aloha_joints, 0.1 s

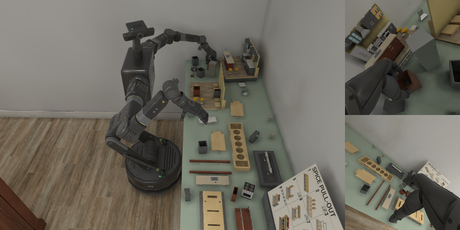R joints -44 88 91 107 92 -98 15, 336 -477 1222, 0 0 -100, 100 0 0, 96, tips 15 -12 123, 21 106 124, 4 106 125, -13 107 122, -28 104 102. L joints 73 68 -91 49 127 -45 -53, 512 590 870, 0 0 -100, -96 30 0, 33, tips 15 -14 124, 15 -80 125, 6 -43 74, -10 -40 65, -21 -39 59. Torso joints 321. Base. Camera 305 -1383 2124, -6 72 -69, 100 5 -3
[1.277, 1.183, -1.590, 0.860, 2.213, -0.786, -0.928, 0.34, 0.015, -0.014, 0.124, 0.015, -0.080, 0.125, 0.006, -0.043, 0.074, -0.010, -0.040, 0.065, -0.021, -0.039, 0.059, -0.776, 1.530, 1.586, 1.872, 1.610, -1.706, 0.265, 1.00, 0.015, -0.012, 0.123, 0.021, 0.106, 0.124, 0.004, 0.106, 0.125, -0.013, 0.107, 0.122, -0.028, 0.104, 0.102, 0.321, 0.000, 0.000, 0.000]

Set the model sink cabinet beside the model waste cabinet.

[1.275, 1.182, -1.588, 0.858, 2.215, -0.786, -0.932, 0.16, 0.015, -0.018, 0.124, 0.015, -0.074, 0.125, 0.006, -0.043, 0.074, -0.010, -0.040, 0.066, -0.022, -0.039, 0.059, -0.776, 1.530, 1.586, 1.872, 1.610, -1.706, 0.265, 1.00, 0.015, -0.012, 0.123, 0.021, 0.106, 0.124, 0.004, 0.106, 0.125, -0.013, 0.107, 0.122, -0.028, 0.104, 0.102, 0.321, 0.000, 0.000, 0.000]
